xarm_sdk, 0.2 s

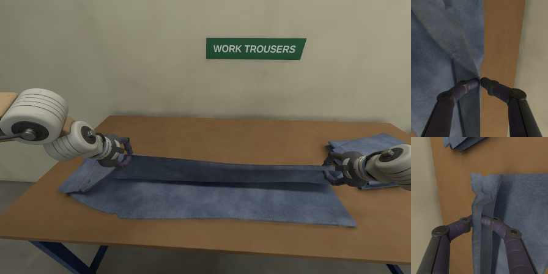R 521 -369 926, 67 -1 -74, -74 1 -67, 0, tips 0 -10 143, 0 6 143. L 523 287 955, 66 -1 -75, 75 0 66, 0, tips 0 9 143, 0 -7 143. Base. Head 3 35. Camera 114 5 1335, 81 5 -58, 6 -100 0
right.set_servo_cartesian([520.7, -369.4, 925.9, -137.8, 0.0, -90.5])
right.set_gripper_position(0)
right.move_thumb(0.0, -10.0, 142.9)
right.move_index(0.0, 5.7, 142.5)
left.set_servo_cartesian([522.8, 287.1, 954.8, 138.7, 0.3, 89.9])
left.set_gripper_position(0)
left.move_thumb(0.0, 8.7, 143.0)
left.move_index(0.0, -6.9, 143.1)
base.move(0.0, 0.0, 0.0)
head.move(3.3, 35.5)

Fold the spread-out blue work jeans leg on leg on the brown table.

right.set_servo_cartesian([520.4, -369.8, 925.9, -137.9, 0.0, -90.5])
right.move_thumb(0.0, 15.5, 127.0)
right.move_index(0.0, -29.1, 116.4)
left.set_servo_cartesian([522.4, 287.7, 955.2, 138.8, 0.4, 89.9])
left.move_thumb(0.0, -17.4, 126.1)
left.move_index(0.0, 30.3, 115.1)
base.move(0.1, 0.0, 0.0)
